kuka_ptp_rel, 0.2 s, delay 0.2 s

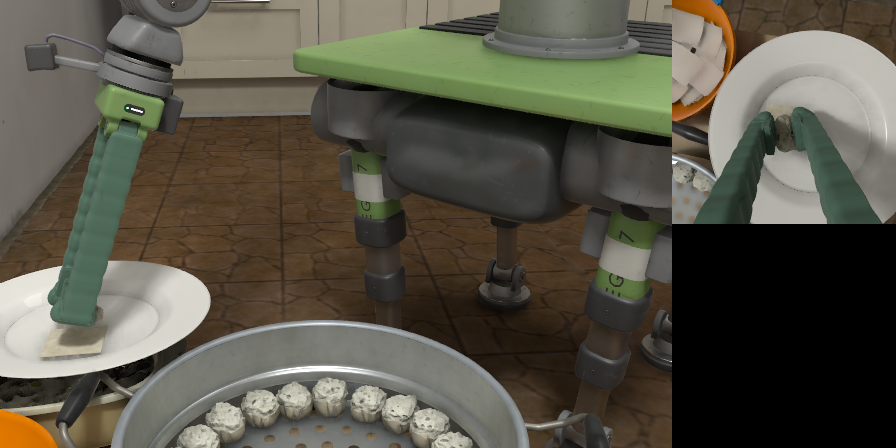R joints 19 116 48 -1 -6 9, 655 -201 325, 35 -12 -93, -44 -90 -5, 19. Torso joints 13. Camera 995 437 682, -70 -60 -38, -65 76 0

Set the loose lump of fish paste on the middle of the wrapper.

PTP_REL {A1 0.06, A2 0.16, A3 0.08, A4 -2.80, A5 -0.65, A6 2.84}
GRIP(19.0)
